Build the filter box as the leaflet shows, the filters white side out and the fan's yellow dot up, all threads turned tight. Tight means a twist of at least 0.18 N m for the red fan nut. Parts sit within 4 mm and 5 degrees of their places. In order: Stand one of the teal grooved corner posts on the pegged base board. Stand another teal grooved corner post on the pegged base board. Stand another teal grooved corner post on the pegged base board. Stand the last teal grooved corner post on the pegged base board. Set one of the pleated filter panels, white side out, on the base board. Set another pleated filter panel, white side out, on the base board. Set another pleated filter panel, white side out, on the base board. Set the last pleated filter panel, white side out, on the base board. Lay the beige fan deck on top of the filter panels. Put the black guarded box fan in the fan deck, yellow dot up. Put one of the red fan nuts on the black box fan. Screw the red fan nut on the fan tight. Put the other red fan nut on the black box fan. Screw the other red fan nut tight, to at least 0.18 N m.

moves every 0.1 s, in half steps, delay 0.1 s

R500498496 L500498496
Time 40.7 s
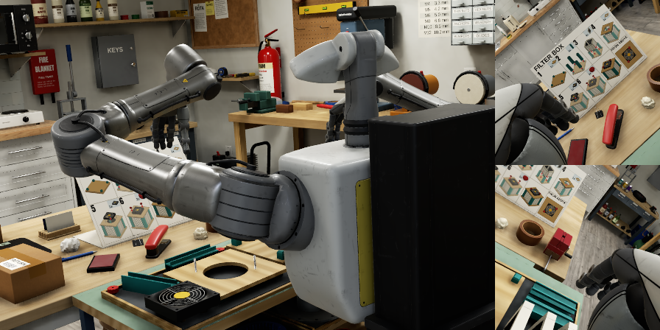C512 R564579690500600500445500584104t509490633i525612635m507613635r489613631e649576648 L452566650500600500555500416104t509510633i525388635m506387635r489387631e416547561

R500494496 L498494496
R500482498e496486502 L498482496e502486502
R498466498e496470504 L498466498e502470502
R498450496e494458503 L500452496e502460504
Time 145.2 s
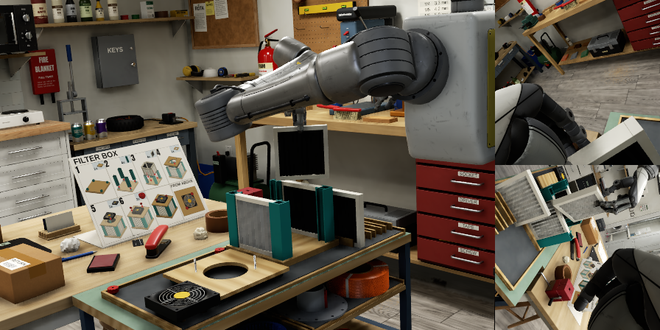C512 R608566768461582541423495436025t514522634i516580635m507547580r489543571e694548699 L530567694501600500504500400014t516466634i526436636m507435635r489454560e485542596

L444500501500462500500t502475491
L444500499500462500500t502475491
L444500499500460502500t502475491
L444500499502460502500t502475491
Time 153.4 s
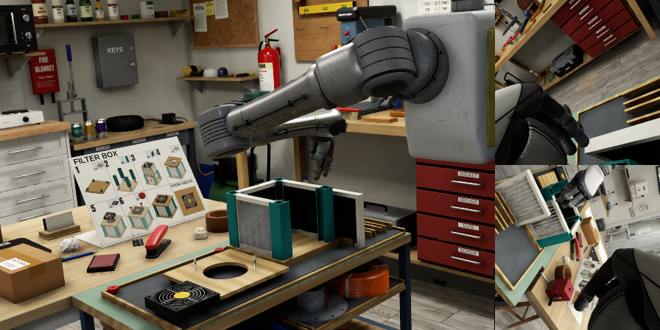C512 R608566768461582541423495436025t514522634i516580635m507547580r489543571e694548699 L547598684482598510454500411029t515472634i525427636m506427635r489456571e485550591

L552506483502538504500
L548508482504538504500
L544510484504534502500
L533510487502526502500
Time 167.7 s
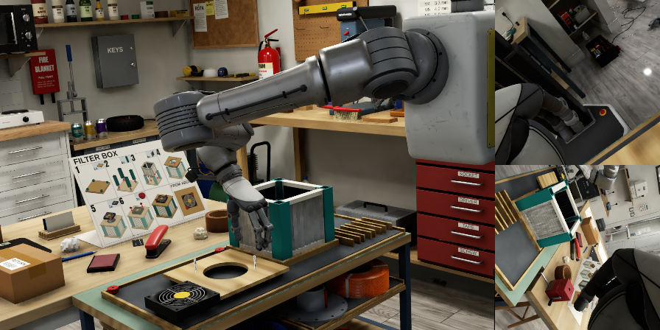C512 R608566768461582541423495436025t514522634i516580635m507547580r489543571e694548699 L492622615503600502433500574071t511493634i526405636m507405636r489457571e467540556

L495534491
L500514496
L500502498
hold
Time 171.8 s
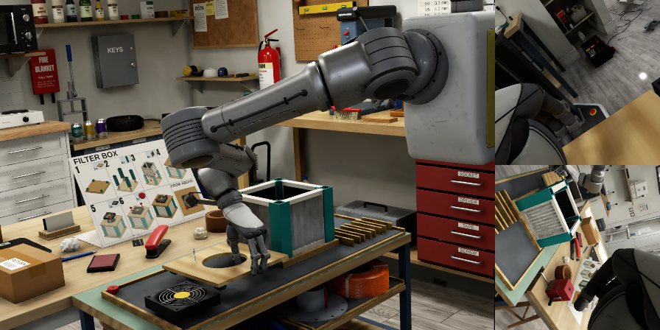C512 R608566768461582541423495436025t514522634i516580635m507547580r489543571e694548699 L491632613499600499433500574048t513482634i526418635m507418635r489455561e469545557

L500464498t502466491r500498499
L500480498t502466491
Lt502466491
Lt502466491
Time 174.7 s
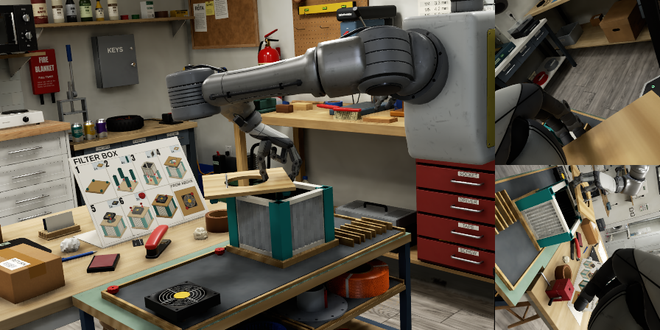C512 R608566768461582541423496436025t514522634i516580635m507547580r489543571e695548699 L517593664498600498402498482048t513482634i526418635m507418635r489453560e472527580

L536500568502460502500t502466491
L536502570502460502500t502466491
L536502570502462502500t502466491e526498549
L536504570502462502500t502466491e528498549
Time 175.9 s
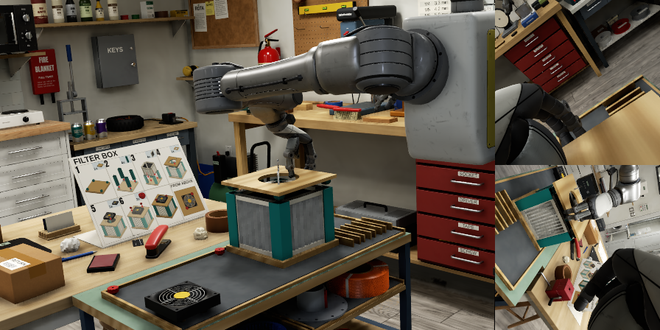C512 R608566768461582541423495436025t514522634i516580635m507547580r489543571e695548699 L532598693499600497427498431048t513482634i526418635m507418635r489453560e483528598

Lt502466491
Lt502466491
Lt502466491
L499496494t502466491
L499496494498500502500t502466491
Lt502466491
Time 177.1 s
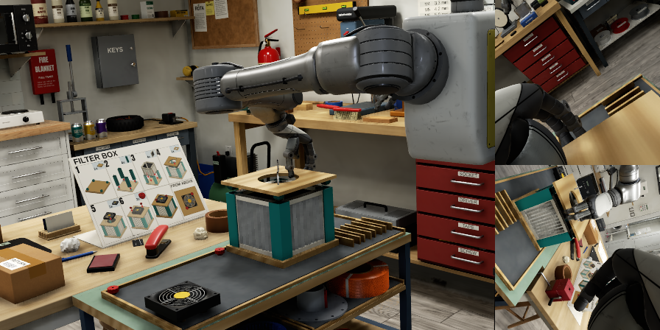C512 R608566768461582541423495436025t514522634i516580635m507547580r489543571e695548699 L532598693499600497427497432048t513482634i526418635m507418635r489453560e483529598

L498510500t502466491
L500516498t502466491
L500520496t502466491
L500520496t502466491
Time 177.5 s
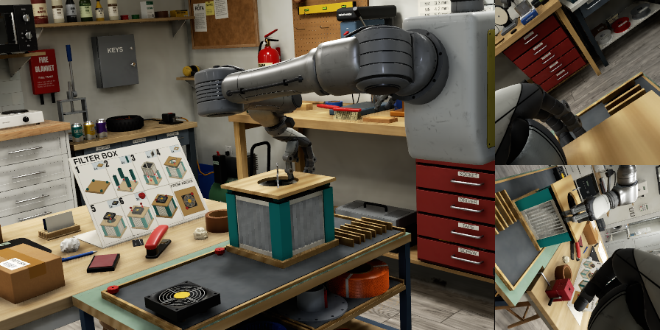C512 R608566768461582541423495436025t514522634i516580635m507547580r489543571e695548699 L531601694500600496428497431048t513482634i526418635m507418635r489453560e483531599

L500516496t502466491
Lt502466491
L500500496t502466491
Lt502466491
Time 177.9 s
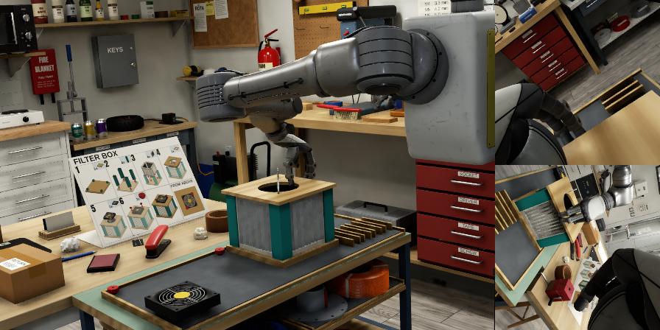C512 R608566768461582541423495436025t514522634i516580635m507547580r489543571e695548699 L531604693500600496428497431048t513482634i526418635m507418635r489453560e484532599

Lt502466491
L500500496500500500500t501474494i498513498m499512498
Lt500491499i499504500m500504500
Lt500501500i500499500m501500500
Lm500500499
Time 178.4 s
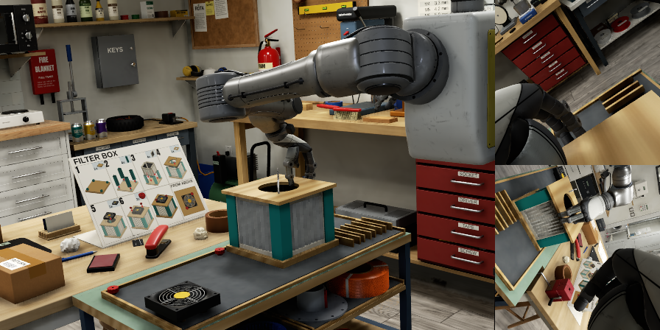C512 R608566768461582541423495436025t514522634i516580635m507547580r489543571e695548699 L531604693500600496428497431051t513484634i526417636m508417636r489453560e484533599

Li500499500m500499500
Lt500500499
Lt500502500i500497500m500497500
Lt499506500i500493500m499493500r500501503
L500498498t499508500i500491500m499491500r500503507
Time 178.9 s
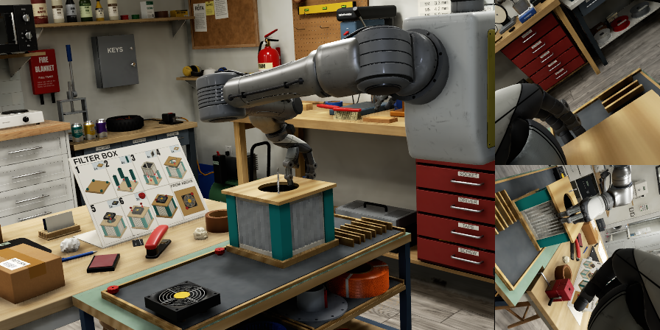C512 R608566768461582541423495436025t514522634i516580635m507547580r489543571e694548699 L531605693500600496428497431058t512487634i526413636m507412635r489453561e484533599

Lt499505500i500494500r500503507
Lt500501500m500498500r500502507
Li499500500
L498496496m500501500r500500503
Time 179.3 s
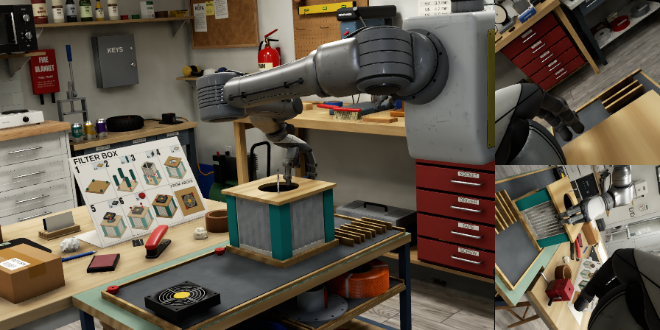C512 R608566768461582541423495436025t514522634i516580635m507547580r489543571e695548699 L531605694500600496428497431068t512491634i526407636m507407635r489457570e484533599

L498488496
L500478496
L502460496
L502446496
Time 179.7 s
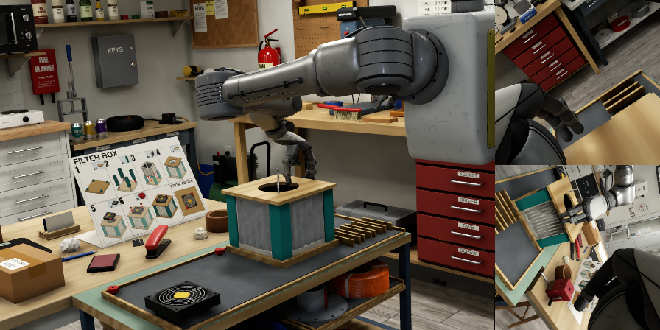C512 R608566768461582541423495436025t514522634i516580635m507547580r489543571e695548699 L531601693500600496428497431068t512491634i525407636m507407635r489457571e483530598

L500446498
L498458498
L498476498
L500490496
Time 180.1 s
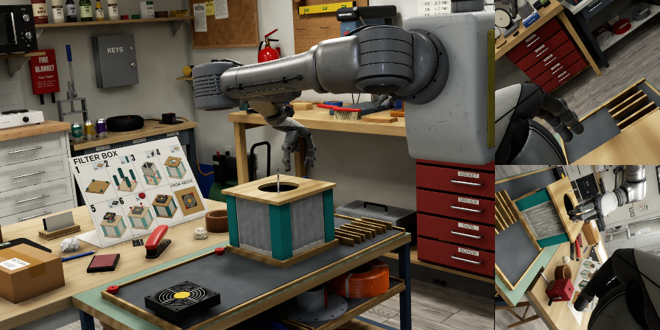C512 R608566768461582541423495436025t514522634i516580635m507547580r489543571e695548699 L531592694499600496428497431068t512491634i525407636m507407635r489457571e482526598

hold
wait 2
Lt499506500i500492498m500497499r500500501
Lt497520499i500475493m500485497r499497517
Lt495536490i500465486m500466488r498471544
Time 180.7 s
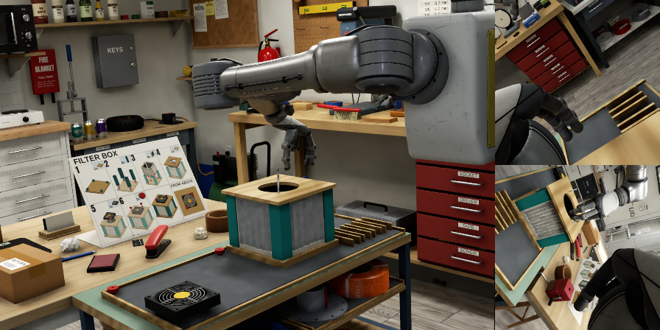C512 R608566768461582541423495436025t514522634i516580635m507547580r489543571e695548699 L531592693500600496428497431084t510500634i525397633m507402634r489457576e482526598

Lt496536484i500462480m500460482r497424543
Lt497526484m500468481r499410517
Li500487490r502438494
Lr503476490
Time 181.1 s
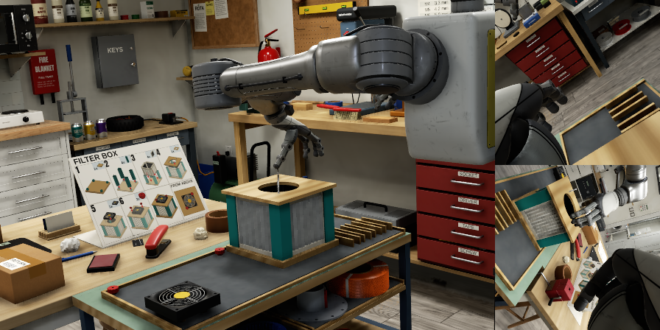C512 R608566768461582541423495436025t514522634i516580635m507547580r489543571e695548699 L531592693500600496428497431104t506536619i525359613m507359614r487367615e482526598

Lt500504496r502489493
Lr500493496
Lt500501498
L498496496t500500499i499502502m500501502r500502502e502494502
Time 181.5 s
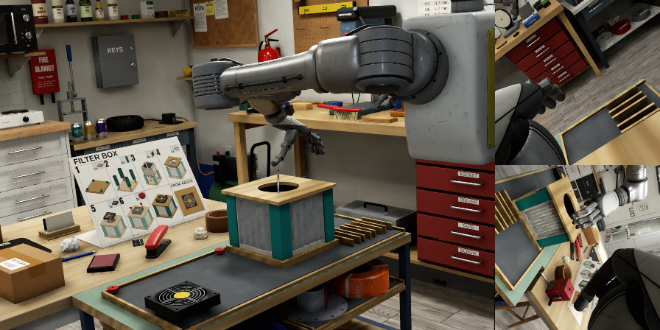C512 R608566768461582541423495436025t514522634i516580635m507547580r489543571e695548699 L531592693500600496428497431104t506539615i525357612m507358612r489357609e482526598

L493490485t500497501i499506505m500505505r500506506
L482482472502500500500t501493505i500509508m500508508r500509508
L465476447i500510509m500510509r500507507
L451474425502500498500t500496506i500504504m500505505r500505505
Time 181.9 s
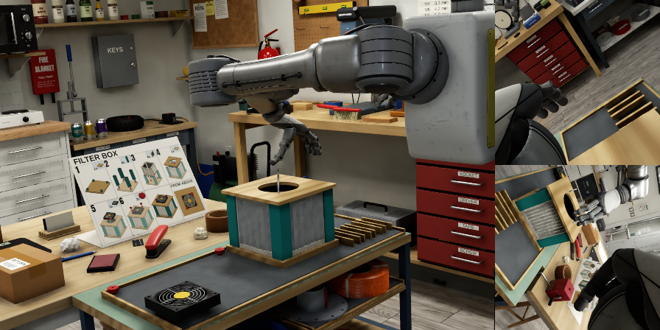C512 R608566768461582541423495436025t514522634i516580635m507547580r489543571e695548699 L528589688499600497428497431104t506533619i525366620m507365621r489365617e478523592

L440478410t500496506i500504504m500505504r500504504e453486415
L434486404500502498500t500496504i500501500m500501500r500503502e456484408
L433492401t500496502i500503502m500503501
L433496399500502498500t500503498i500501501m500501501
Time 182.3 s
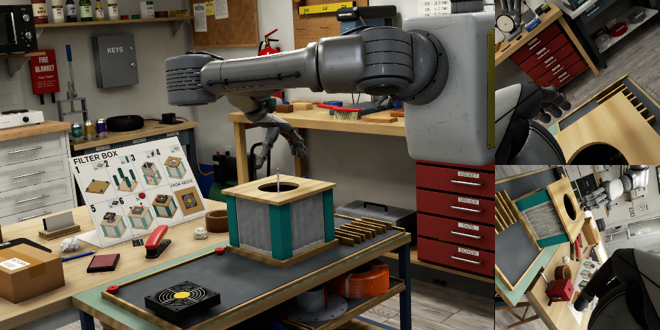C512 R608566768461582541423495436025t514522634i516580635m507547580r489543571e694548699 L515586670500600498427499432104t507527626i525370623m507370623r489369620e468520573

L433500399t499500500m500501501
L431504399t499495503i500503502m500502501e479494398
L431508399500500498500t500500499i500501500m499500500e487490404
L431510399t500503498m500499500e491488401
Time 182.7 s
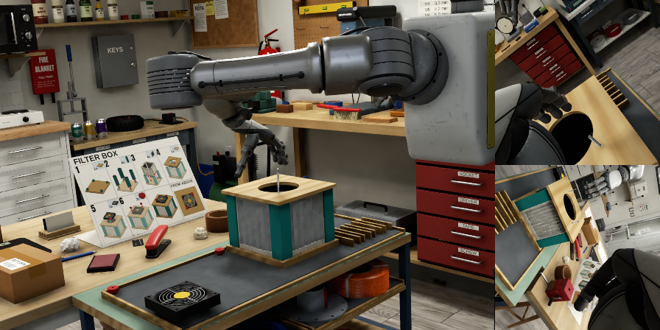C512 R608566768461582541423495436025t514522634i516580635m507547580r489543571e694548699 L501587650501600500427501432104t507523628i525372624m507371625r489369620e464519551

L433514399i500498499
L433516401500502500500i500499500
L433520401
L433524401500500498500
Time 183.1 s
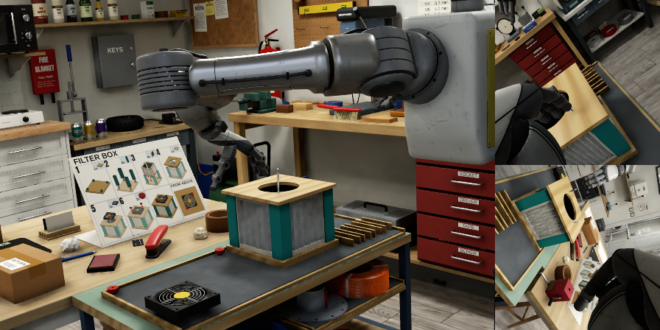C512 R608566768461582541423495436025t514522634i516580635m507547580r489543571e694548699 L487590630501600501426502432104t507528625i525371624m507370624r489369620e464518530

L434528404500500498500e511494429
L436532406e512496437
L436536406500500500500e513498443
L438540408e513504449
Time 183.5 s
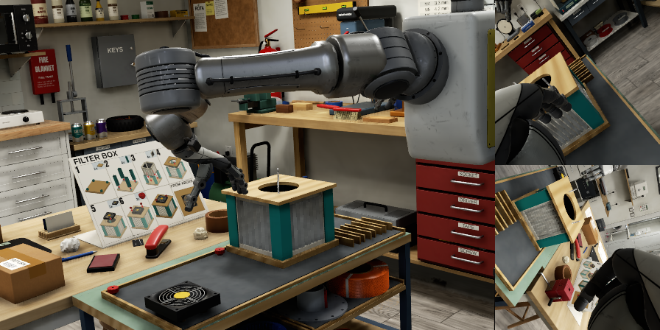C512 R608566768461582541423495436025t514522634i516580635m507547580r489543571e694548699 L473597611502600502426503432104t507528625i525371624m507370624r489369620e467516515

L440550410500502498500e510508461
L443558417
L447568423502500500500
L454576432502500500500
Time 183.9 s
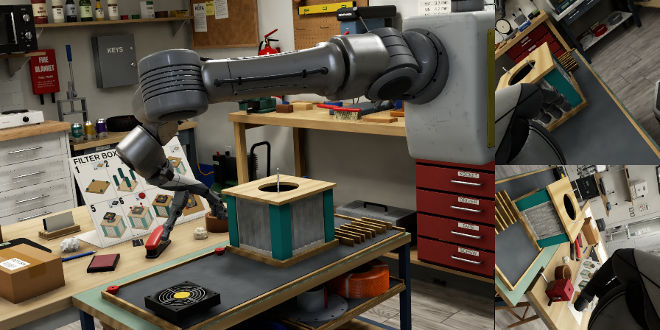C512 R608566768461582541423495436025t514522634i516580635m507547580r489543571e694548699 L461609594504600503426505433104t507528625i525371624m507370624r489369620e469519508

L463586444
L474586459
L484570474
L493548485500500500500
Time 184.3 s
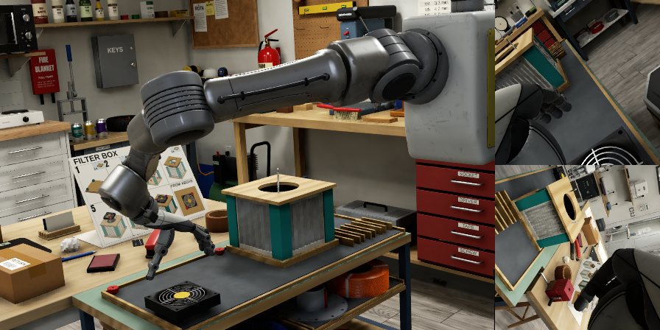C512 R607566768461582541423496436025t514522634i516580635m507547580r489543571e694548699 L455626585504600503426506433104t507528625i525371624m507370624r489369620e470529508

L501524494
hold
hold
hold
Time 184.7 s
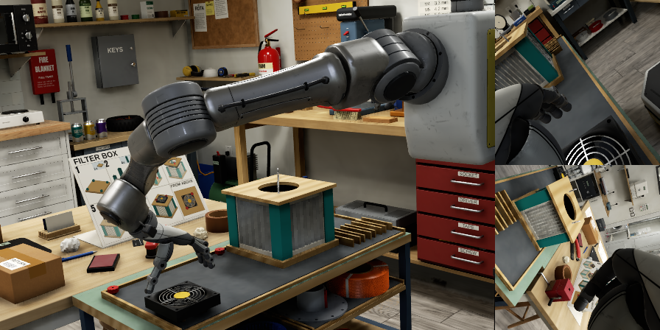C512 R608566768461582541423496436025t514522634i516580635m507547580r489543571e694548699 L455629584504600504426506433104t507528625i525371624m507370624r489369620e470531508

L500498500
hold
L500504500e497500510
L502514498
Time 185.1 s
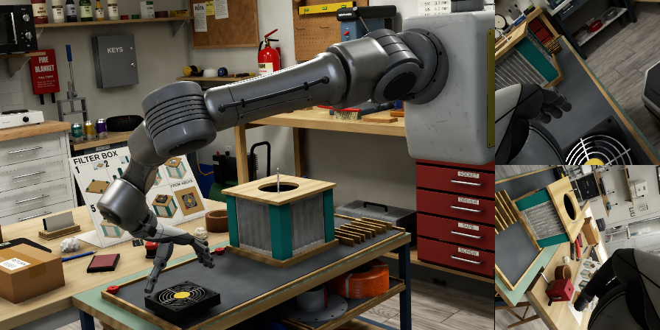C512 R607566768461582541423496436025t514522634i516580635m507547580r489543571e694548699 L455629585504600504426506433104t507528625i525371624m507370624r489369620e470531509

L502526498500502502500
L502540498
L500544500
L500540500
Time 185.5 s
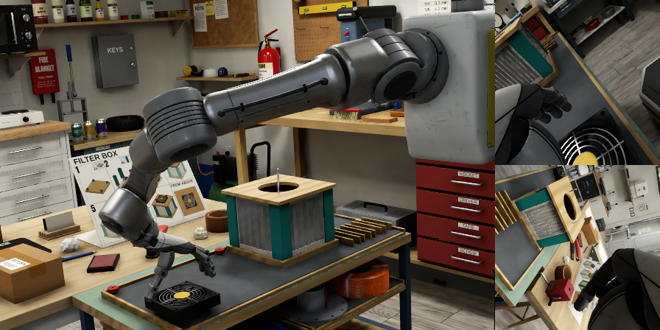C512 R608566768461582541423496436025t514522634i516580635m507547580r489543571e694548699 L455637585504600503425505434104t507528625i525371624m507370624r489369620e470536511

L500528498
L502518498
L502508498
hold
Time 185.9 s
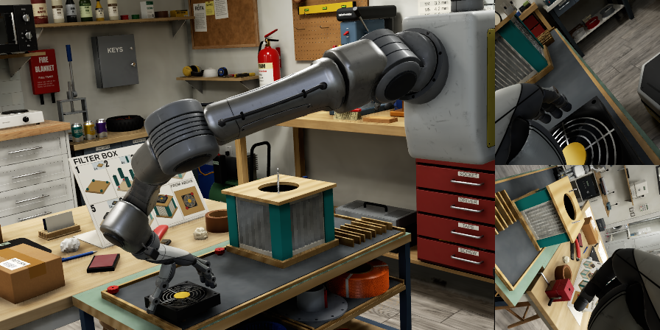C512 R608566768461582541423496436025t514522634i516580635m507547580r489543571e694548699 L455641585504600503425505434104t507528625i525371624m507370624r489369620e470539512

hold
Lt500498501i500502502m500502502r500502501
Lt501494502i500505504m500506504r500505504
Li500506504
Lt501496501i500506504m500506504r500505504
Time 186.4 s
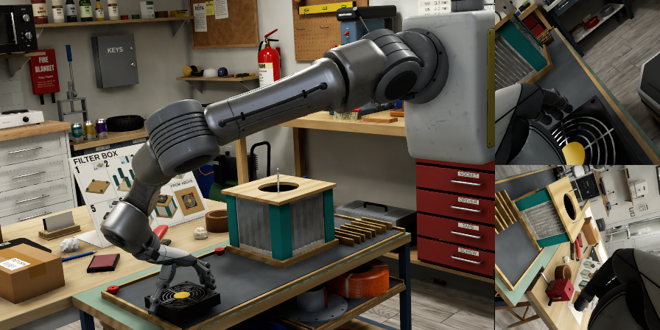C512 R608566768461582541423496436025t514522634i516580635m507547580r489543571e694548699 L455641585504600503425505434104t507523627i525375627m507375628r489374623e470539512

Lt501496501i500506503m500505503r500506504
Lt500496501i500505503m500505503r500506504
Lt500496502i500505503m500505503r500506503
Lt500496503m500505503r500506503
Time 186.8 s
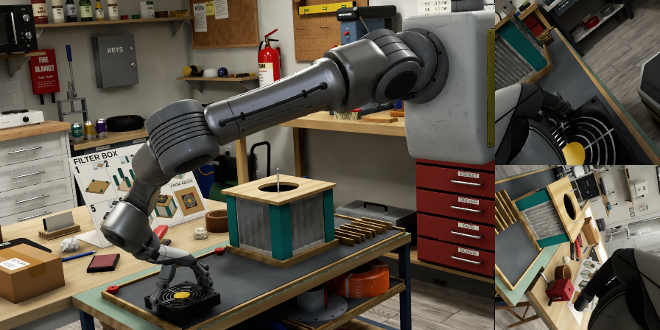C512 R608566768461582541423496436025t514522634i516580635m507547580r489543571e694548699 L455641585504600503425505434104t508518628i525381631m507381632r489381628e470539512

Li500499499m500505502r500505503
Lt499505497i500499499m500505502r500504502
Lt499500500i500505502m500501500r500501500
Lt499486504i500512504m500504500r500503501
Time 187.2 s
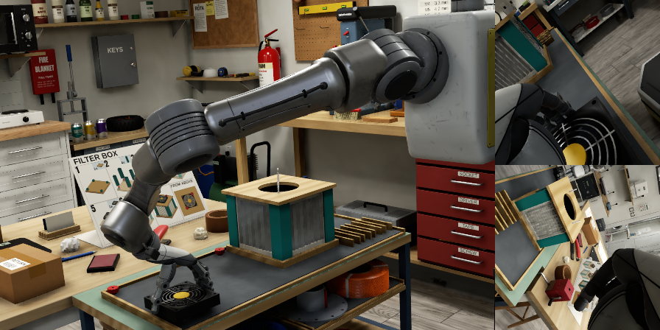C512 R608566768461582541423496436025t514522634i516580635m507547580r489543571e694548699 L455641585504600503425505434104t507521628i525382631m507385634r489385630e470539512

Lt499473507i499518505m500508501r500504501
Lt499471506i499518504m500510501r500505501
Lt499468504i499522506m500515502r500506501
Lt499469504i499523506
Lt499471503m500516502
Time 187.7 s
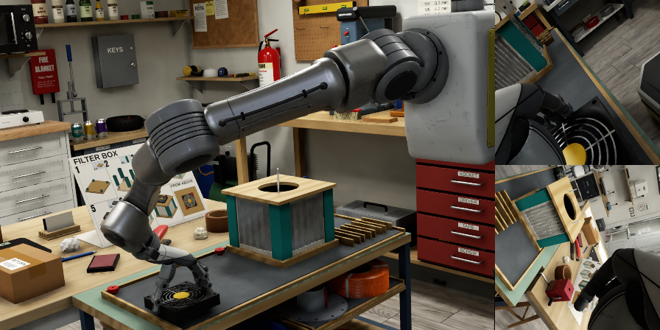C512 R608566768461582541423496436025t514522634i516580635m507547580r489543571e694548699 L455641585503600503425505434104t508515630i525382632m507385634r489384630e470539512

L500498498t498473503i499527507m500517502
L500492498t498474503
L502480498t498474503
L502468498t498474503i498529507
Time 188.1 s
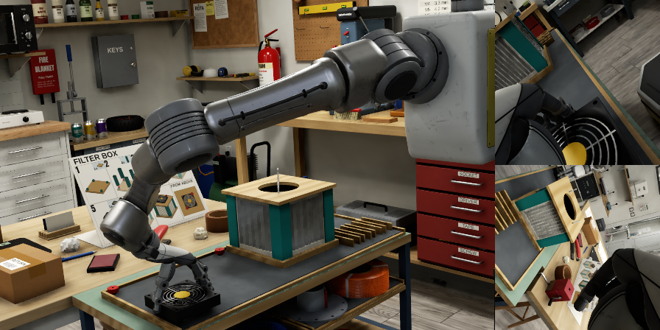C512 R607566768461582541423496436025t514522634i516580635m507547580r489543571e694548699 L455640585504600503425505434104t508515631i526381632m507384634r489384630e470538512

L500454498t498474503e497468492
L500448498t498474503r500508502e497464490
L502456498t498474503e496472496
L502468500t497474503
